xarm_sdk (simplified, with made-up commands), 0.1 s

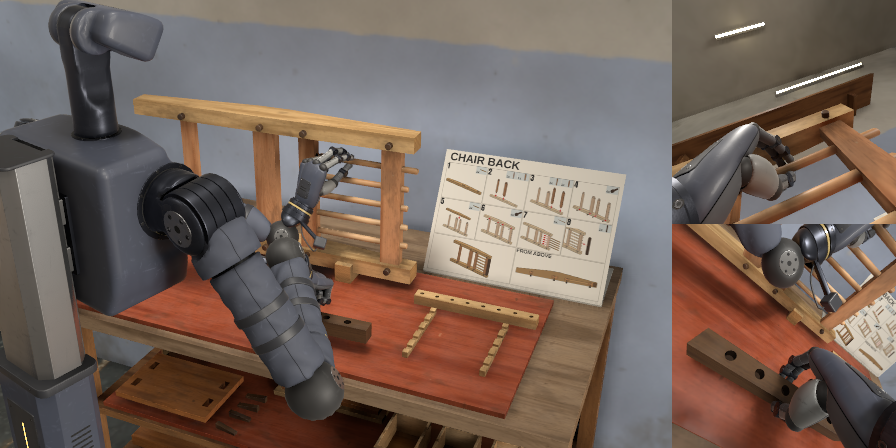R 398 -132 65, 0 0 -100, 96 27 0, 25, tips 14 27 124, 24 67 125, 7 68 125, -10 43 56, -22 42 51. L 663 -27 302, 97 -15 20, 21 6 -97, 9, tips 15 -34 124, 23 -58 125, 7 -58 126, -11 -43 56, -22 -42 51. Base. Camera -703 -1148 1000, 69 58 -43, 64 -77 -1
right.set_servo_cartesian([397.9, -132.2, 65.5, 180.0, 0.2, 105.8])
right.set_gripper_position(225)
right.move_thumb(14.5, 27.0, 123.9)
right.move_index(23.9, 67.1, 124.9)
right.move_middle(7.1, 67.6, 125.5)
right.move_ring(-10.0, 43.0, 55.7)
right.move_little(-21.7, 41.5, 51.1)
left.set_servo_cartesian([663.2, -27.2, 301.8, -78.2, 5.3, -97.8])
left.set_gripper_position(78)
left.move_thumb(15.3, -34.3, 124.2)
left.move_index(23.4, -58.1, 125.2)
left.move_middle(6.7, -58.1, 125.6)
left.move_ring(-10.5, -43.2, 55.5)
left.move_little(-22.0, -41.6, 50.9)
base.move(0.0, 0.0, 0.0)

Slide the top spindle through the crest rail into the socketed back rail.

right.set_servo_cartesian([390.2, -82.3, 65.7, 180.0, 0.1, 105.9])
right.set_gripper_position(93)
right.move_thumb(19.1, 66.7, 105.1)
right.move_index(21.1, 46.5, 117.7)
right.move_middle(5.4, 46.1, 116.1)
right.move_ring(-10.1, 43.3, 55.5)
right.move_little(-21.3, 41.5, 51.1)
left.set_servo_cartesian([663.3, -26.2, 302.6, -78.2, 5.3, -97.8])
left.set_gripper_position(0)
left.move_thumb(16.2, -45.6, 120.8)
left.move_index(22.5, -52.4, 123.7)
left.move_middle(6.3, -52.7, 123.4)
left.move_ring(-10.3, -42.7, 55.5)
left.move_little(-21.5, -41.5, 50.9)
